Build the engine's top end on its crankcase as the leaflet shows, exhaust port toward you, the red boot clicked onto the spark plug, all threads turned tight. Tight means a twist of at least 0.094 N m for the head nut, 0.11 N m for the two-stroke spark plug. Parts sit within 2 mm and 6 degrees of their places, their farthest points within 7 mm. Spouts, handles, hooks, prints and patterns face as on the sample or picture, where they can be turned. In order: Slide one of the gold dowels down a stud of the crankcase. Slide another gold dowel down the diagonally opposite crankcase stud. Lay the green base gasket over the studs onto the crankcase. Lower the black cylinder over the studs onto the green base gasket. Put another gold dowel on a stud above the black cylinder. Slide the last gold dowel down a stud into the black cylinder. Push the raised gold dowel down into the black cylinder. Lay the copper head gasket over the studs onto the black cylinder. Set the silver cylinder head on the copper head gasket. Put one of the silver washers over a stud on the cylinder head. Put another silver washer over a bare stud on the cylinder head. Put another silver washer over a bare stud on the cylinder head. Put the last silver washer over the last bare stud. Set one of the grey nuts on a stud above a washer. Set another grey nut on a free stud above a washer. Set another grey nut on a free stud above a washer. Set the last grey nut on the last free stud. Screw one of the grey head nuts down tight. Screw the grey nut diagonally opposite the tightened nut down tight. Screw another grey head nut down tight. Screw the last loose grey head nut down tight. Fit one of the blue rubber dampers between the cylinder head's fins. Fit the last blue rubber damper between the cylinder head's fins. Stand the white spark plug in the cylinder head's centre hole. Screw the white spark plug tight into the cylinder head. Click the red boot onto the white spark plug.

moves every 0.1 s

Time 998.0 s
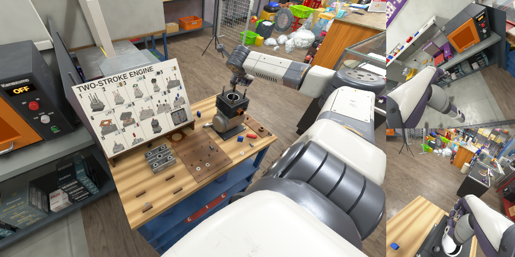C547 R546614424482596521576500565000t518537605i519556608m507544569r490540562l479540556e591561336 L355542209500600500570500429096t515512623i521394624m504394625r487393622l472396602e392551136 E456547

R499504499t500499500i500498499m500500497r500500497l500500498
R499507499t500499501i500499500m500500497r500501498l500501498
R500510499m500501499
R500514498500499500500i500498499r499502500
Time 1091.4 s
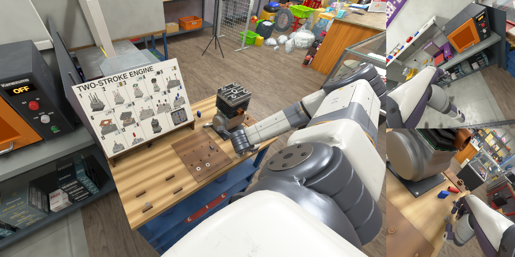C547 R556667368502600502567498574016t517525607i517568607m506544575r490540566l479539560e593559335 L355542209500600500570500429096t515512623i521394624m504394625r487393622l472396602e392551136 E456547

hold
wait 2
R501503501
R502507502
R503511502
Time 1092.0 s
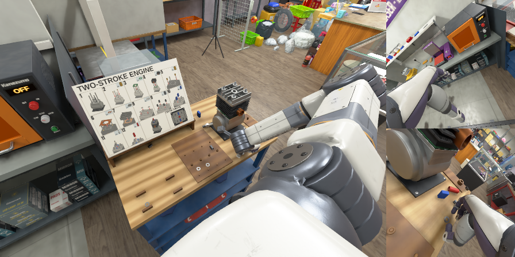C546 R557668369502600502567498574016t517525607i517568607m506544575r490540566l479539560e593559335 L355542209500600500570500429096t515512623i521394624m504394625r487393622l472396602e392551136 E456547

R502511501
R501510501
R500508500
R500505500
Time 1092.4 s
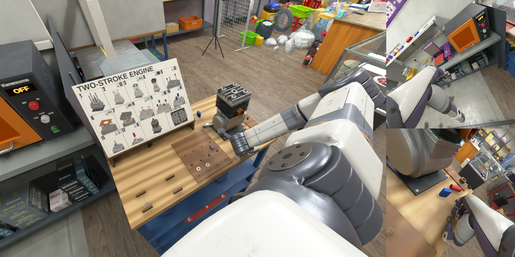C547 R557672369502600502567498574016t517525607i517568607m506544575r490540566l479539560e591562336 L355542209500600500570500429096t515512623i521394624m504394625r487393622l472396602e392551136 E456547

hold
hold
hold
Rt501505500i501495500
hold
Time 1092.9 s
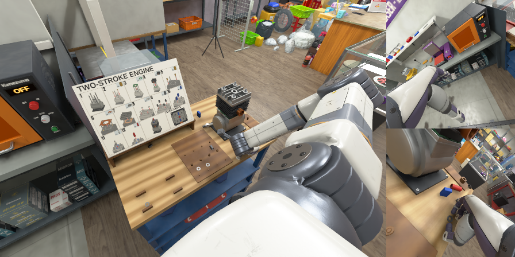C546 R557672369501600502567498574012t517528606i518566607m506544575r490540566l479539560e591562336 L355542209500600500570500429096t515512623i521394624m504394625r487393622l472396602e392551136 E456547

hold
Ri500495500
hold
Rt500502500i500495500
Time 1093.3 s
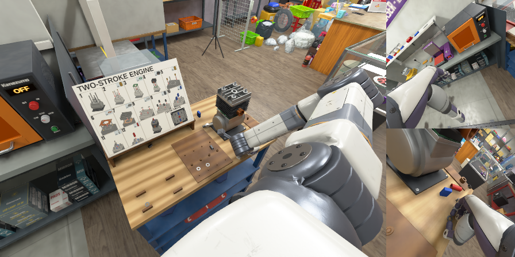C546 R557672369502600502567498574006t518531606i518561607m506544575r490540566l479539560e591562336 L355542209500600500570500429096t515512623i521394624m504394625r487393622l472396602e392551136 E456547

Rt500503500i501495500
hold
Rt500499500i500499500m500500499
Rt500502498i500497498m500500497r500500497l500500498
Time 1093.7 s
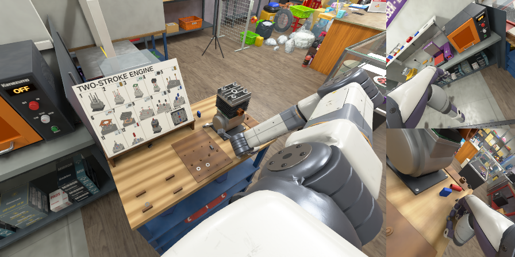C546 R557672369502600502567498574004t518532606i519559608m506544574r490540566l479539560e591562336 L355542209500600500570500429096t515512623i521394624m504394625r487393622l472396602e392551136 E456547

Rl501500497
Rt501504499i501497499m500500497r500500497
Rm500500497r500500497l501500497
Rm500500497r500500497
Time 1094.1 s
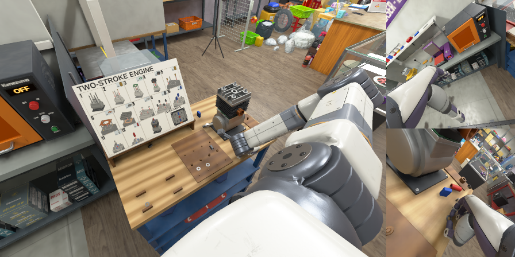C546 R557672369502600502567498574004t518533606i519559608m506544570r490540562l479539556e591562336 L355542209500600500570500429096t515512623i521394624m504394625r487393622l472396602e392551137 E456547

Ri500496498m500500497r500500497l500500498
R500500500m500500497r500501497l500500498
R500497501
R500492501m500500497l500501498
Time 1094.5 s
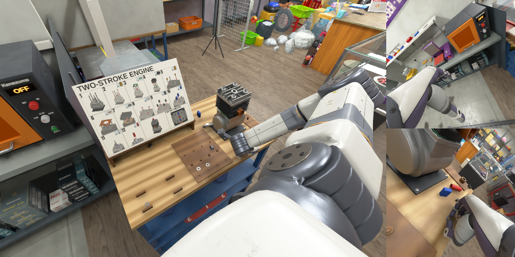C547 R557671369502600502567498574004t518533607i518559608m506544566r491541559l479539554e591562336 L355542209500600500570500429096t515512623i521394624m504394625r487393622l472396602e392551136 E456547

R500485504t500502499m500501498r499501499l500501499
R499477506t500501499i501497499m500501500r499501500l500501500
R499467512m500500502r500501501l500500501
R498457517r500500502
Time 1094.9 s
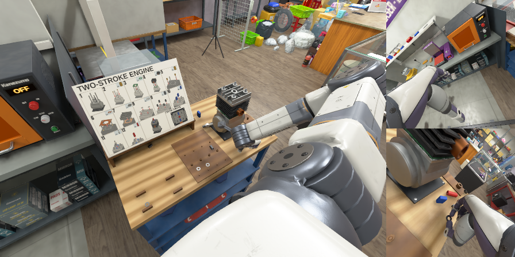C546 R557662372502600502567497574004t518533607i519559608m506544566r490542559l478540554e594557334 L355542209500600500570500429096t515512623i521394624m504394625r487393622l472396602e392551136 E456547

R499449521m500500502l501500501
R498445522
R498442523
R498442524501500500500
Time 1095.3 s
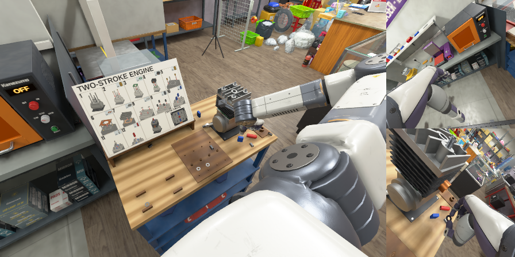C546 R556643379502600502567498574004t518533607i519559608m506544568r490541560l479540554e599547329 L355542209500600500570500429096t515512623i521394624m504394625r487393622l472396602e392551136 E456547

R498442524
R498443524
R497443526
R495445528500501500500
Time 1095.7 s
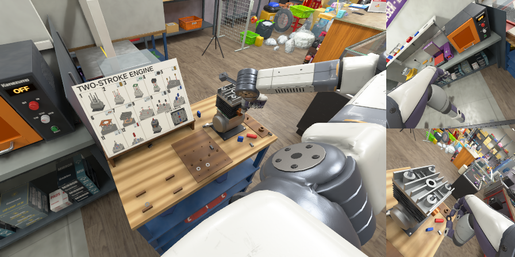C546 R555621389502600503567497574004t518533607i519559608m506544568r490541560l479540554e601542325 L355542209500600500570500429096t515512623i521394624m504394625r487393622l472396602e392551136 E456547

R492451535
R489460542500500500500
R486473550
R485485554499499500500
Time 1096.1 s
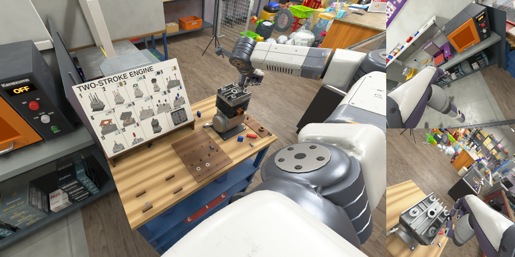C546 R552605404502600502567497574004t518533607i519559608m506544568r490541560l479540554e597548331 L355542209500600500570500429096t515512623i521394624m504394625r487393622l472396602e392551137 E456547

R487495552
R490501546t499502499
R493506534t499503498i500495498m500500499r500500499
R496510522m500500498l500500499
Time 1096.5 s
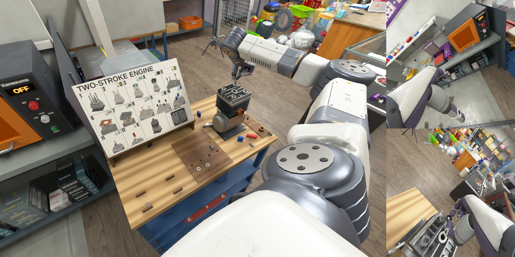C547 R547605422501600501567499574004t518533607i518559608m506544567r490541560l479540554e586558340 L355542209500600500570500429096t515512623i521394624m504394625r487393622l472396602e392551136 E456547

R498512511t500504498r500501498
R499512504500500500500m500500498l500501499
R500508501t500502499m500500499
R500504500500500500500i501496498m500500501r500500501
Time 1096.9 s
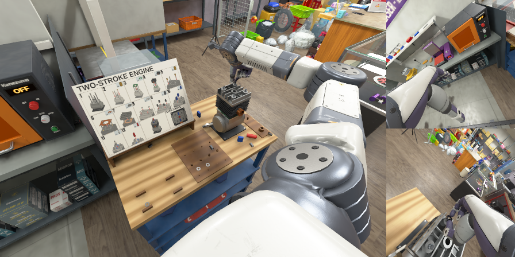C547 R547608424501600501567499574004t518533607i518559608m506544565r490542558l478541553e584560342 L355542209500600500570500429096t515512623i521394624m504394625r487393622l472396602e392551136 E456547

Rl500499501
Rm500500502
Rr500499501
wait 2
R501500499
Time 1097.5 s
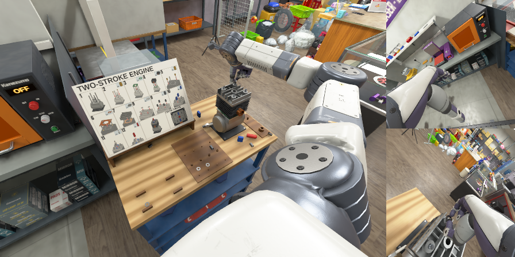C547 R547608424502600501567498574004t518533607i518559609m506544567r490541560l478540554e584560342 L355542209500600500570500429096t515512623i521394624m504394625r487393622l472396602e392551136 E456547

R503500498
R504502497
R503504498
R501506499
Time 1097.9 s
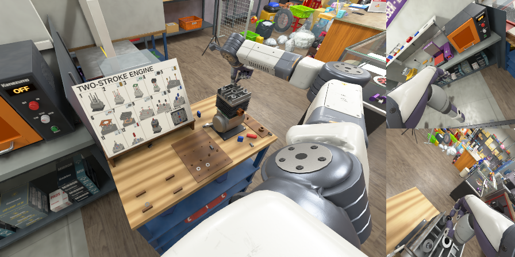C546 R548609424501600501567498574004t518533607i518559609m506544567r490541560l478540554e585559341 L355542209500600500570500429096t515512623i521394624m504394625r487393622l472396602e392551136 E456547

R500506500
R500507500
R500506500
hold
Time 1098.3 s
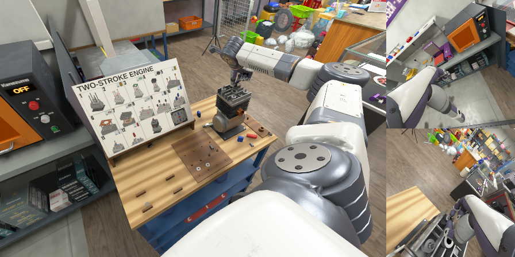C547 R548612423501600501567498574004t518533607i518559609m506544567r490541560l478540554e585560341 L355542209500600500570500429096t515512623i521394624m504394625r487393622l472396602e392551136 E456547

hold
hold
Rt500501499i500498499
Rt500501500i500499500
Rt500498500i500502500
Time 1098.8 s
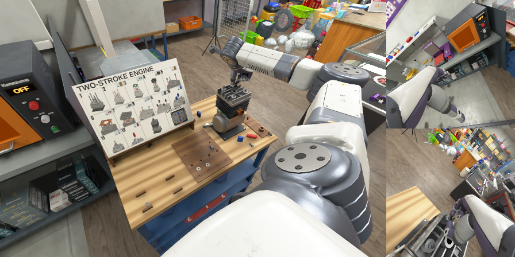C546 R548612423502600501567498574004t518533607i518559609m506544567r490541560l478540554e585560341 L355542209500600500570500429096t515512623i521394624m504394625r487393622l472396602e392551136 E456547

Rt500496500i500504500
Rt500493501i499508500m500500501r500500501l500500501
Rt500496500m500499504r500500502l500500502
Ri499503499m500499505
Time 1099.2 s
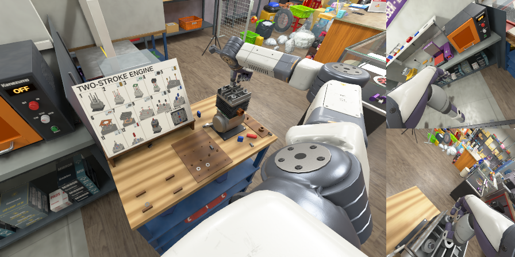C546 R548612423501600501567498574013t518527607i518566609m506544569r490541561l478540555e585560341 L355542209500600500570500429096t515512623i521394624m504394625r487393622l472396602e392551136 E456547

Rm500500505r500500502l500500502
Rm500500503r500500502
Rr500500502l500500502
R500498500r500500502
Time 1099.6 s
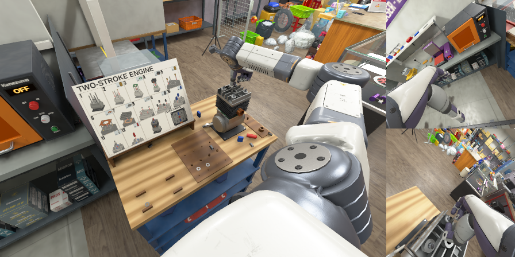C546 R548612423501600501567498574013t518527607i517566608m506543574r490541564l478540558e585560341 L355542209500600500570500429096t515512623i521394624m504394625r487393622l472396602e392551136 E456547

R500494500r500500502
R500490500l501500501
R500488500r500499501
R500490500r500499501
